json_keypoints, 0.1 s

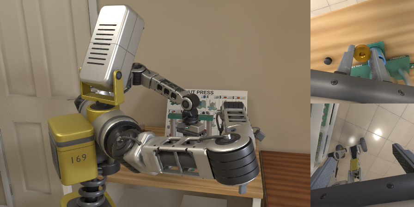R 330 -270 214, 0 0 -100, -7 -100 0, 110. L 436 119 125, 0 0 -100, -37 93 0, 30. Base. Camera -223 -931 720, 41 86 -30, 90 -44 -3
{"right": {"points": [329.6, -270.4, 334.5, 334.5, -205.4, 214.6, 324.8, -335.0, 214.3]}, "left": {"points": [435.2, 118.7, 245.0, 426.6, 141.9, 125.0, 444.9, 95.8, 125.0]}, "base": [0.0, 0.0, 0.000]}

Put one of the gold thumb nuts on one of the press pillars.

{"right": {"points": [329.6, -270.2, 334.4, 334.5, -205.2, 214.5, 324.8, -334.9, 214.3]}, "left": {"points": [473.3, 138.9, 283.8, 461.4, 154.9, 163.8, 485.9, 123.6, 163.8]}}
